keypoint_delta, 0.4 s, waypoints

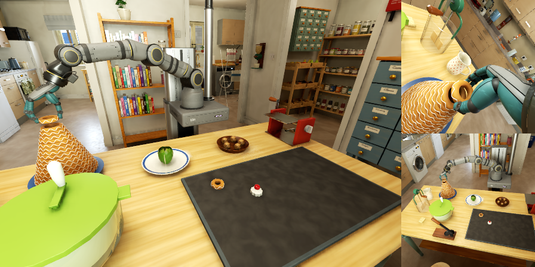R -508 194 563, 0 100 0, -78 0 -62, 47, tips 13 9 104, 18 69 106, 4 68 105. Base. Camera 433, 0 41 91, 100 1 0

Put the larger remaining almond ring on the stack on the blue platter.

R502500499487501491511500510t501517498i499489499m500495499 B500500500
